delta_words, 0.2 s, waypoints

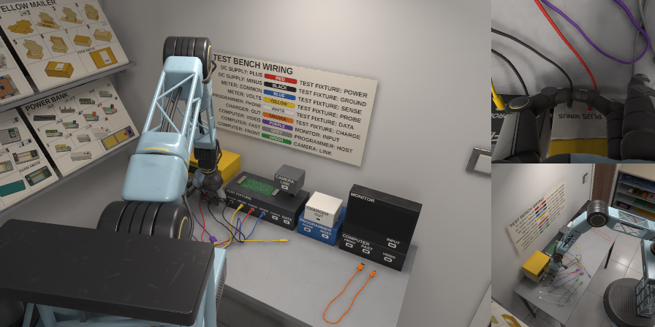R -131 941 1254, -1 98 19, -90 -9 42, 0, tips 0 -14 159, 30 109 169, 0 7 160, -30 126 155. Base. Camera 975, 1 52 86, 100 -2 0

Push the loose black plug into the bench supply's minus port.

R right 1 up 2 away 3 tipaway 1t500504498i500502498m500493496r500500500 B500500500
